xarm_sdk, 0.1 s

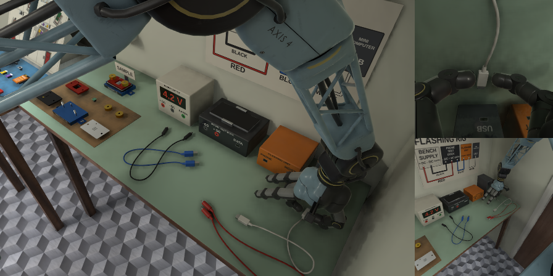R 731 -354 12, 6 9 -99, -16 98 8, 22, tips 0 -24 158, 30 124 157, 0 21 160, -30 124 158. Camera 248 -457 676, 52 50 -69, 71 -70 3
arm.set_servo_cartesian([731.5, -353.6, 12.4, 175.7, 4.0, -170.9])
arm.set_gripper_position(121)
arm.move_thumb(0.0, -23.9, 157.6)
arm.move_index(30.3, 123.9, 157.4)
arm.move_middle(0.0, 21.1, 159.9)
arm.move_ring(-30.3, 123.6, 158.0)

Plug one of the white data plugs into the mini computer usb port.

arm.set_servo_cartesian([721.9, -354.5, 14.3, 175.6, 2.3, -170.9])
arm.set_gripper_position(122)
arm.move_thumb(0.0, -23.9, 157.7)
arm.move_index(30.3, 124.1, 157.3)
arm.move_middle(0.0, 21.2, 159.7)
arm.move_ring(-30.3, 124.3, 157.3)
